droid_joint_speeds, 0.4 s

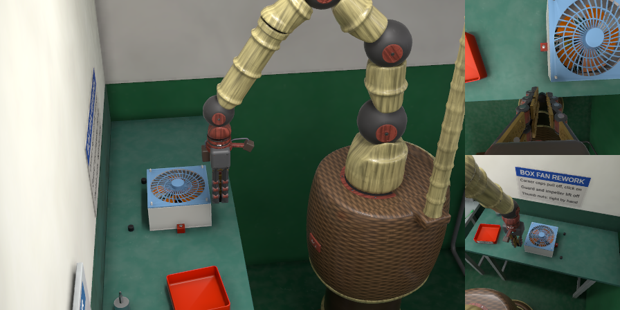R joints 21 4 35 112 0 30 -5, 430 -157 138, 0 0 -100, -27 -96 0, 15. Torso joints 250. Base. Camera 962 1227 1344, -31 -75 -59, -92 38 0

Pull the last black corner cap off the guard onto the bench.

[-0.07, 0.23, 0.23, -0.05, 0.00, -0.41, 0.07, 0.94, 0.000, 0.000, 0.000, 0.000]
